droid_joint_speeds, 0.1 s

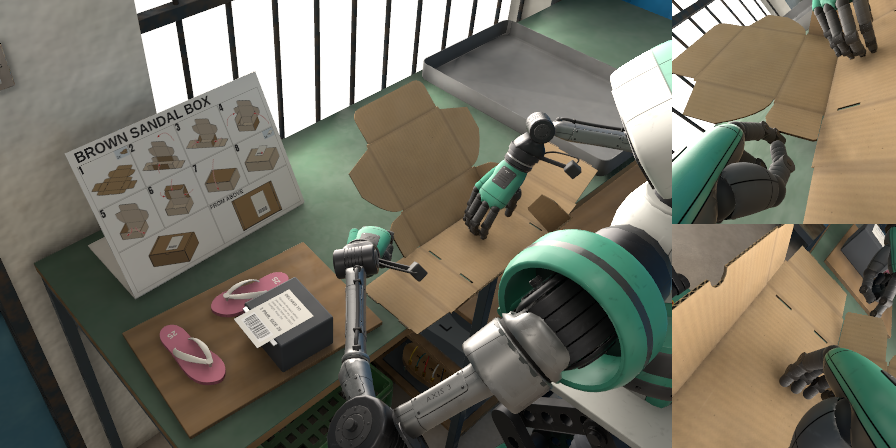R joints 30 55 -38 111 79 -72 -56, 407 -182 843, 9 -12 -99, 1 99 -11, 70, tips 15 4 125, 21 88 125, 4 90 125, -12 90 122, -27 92 108. L joints 30 50 -43 110 67 -42 -20, 471 99 853, 16 -20 -97, -55 80 -25, 0, tips 32 -78 95, 27 -108 122, 5 -40 64, -10 -38 59, -22 -37 54. Torso joints 278. Base. Camera -189 792 1867, 54 -48 -69, -66 -75 1

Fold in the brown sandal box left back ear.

[0.00, 0.00, 0.00, 0.00, -0.01, 0.00, 0.01, 0.22, 0.000, 0.000, 0.000, 0.000, 0.000, 0.000, 0.000, 0.000, 0.000, 0.000, 0.000, 0.000, 0.000, 0.000, 0.000, -0.02, -0.07, 0.00, 0.35, -0.54, -0.33, 0.73, 1.00, 0.000, 0.000, 0.000, 0.000, 0.000, 0.000, 0.000, 0.000, 0.000, 0.000, 0.000, 0.000, 0.000, 0.000, 0.000, 0.000, 0.000, 0.000, 0.00]
